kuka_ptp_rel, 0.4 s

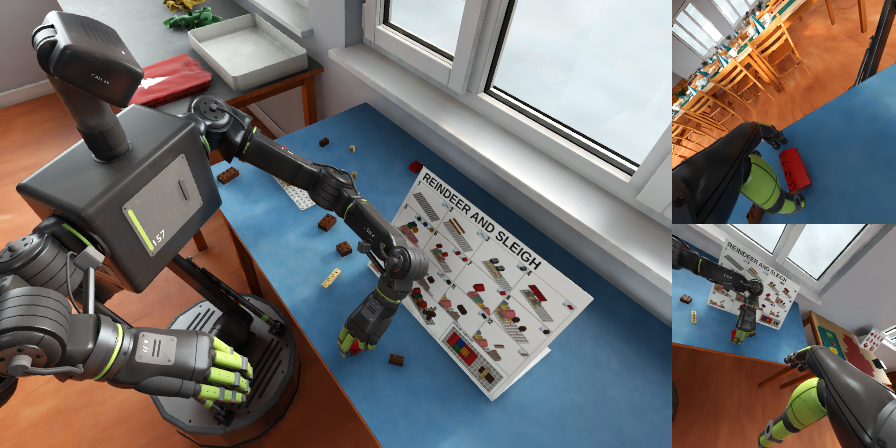R joints 108 72 -69 121 103 -83 19, 382 -245 336, 0 0 -100, 83 56 0, 96, tips 15 -12 123, 21 106 124, 4 106 125, -13 107 122, -28 104 102. L joints 58 15 -51 65 -95 90 106, 504 36 31, 0 0 -100, 38 93 0, 76, tips 15 -2 124, 24 -93 125, 7 -92 125, -10 -40 66, -22 -39 59. Torso joints 328. Base. Camera 646 -342 875, -30 58 -75, 90 44 -2

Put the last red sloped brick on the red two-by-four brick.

L: PTP_REL {A1 -0.63, A2 -0.26, A3 -0.38, A4 -0.91, A5 -0.33, A6 -0.86, A7 -1.02}
L: GRIP(63.1)
L: SET_thumb({thumb_x 0.0, thumb_y -7.4, thumb_z 0.0})
L: SET_index({index_x 0.0, index_y 6.4, index_z 0.0})
L: SET_middle({middle_x 0.0, middle_y 6.3, middle_z 0.0})
